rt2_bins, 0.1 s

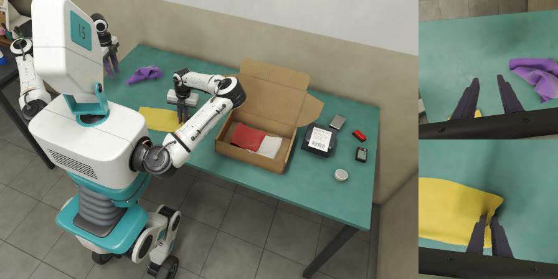R 444 -94 14, -2 6 -100, 24 -97 -7, 13. L 494 296 128, 0 0 -100, 100 7 0, 39. Base. Camera -360 -579 1018, 58 25 -77, 40 -91 1

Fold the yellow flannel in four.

0 127 129 128 128 128 128 238 128 128 128 128 128 128 178 128 128 128
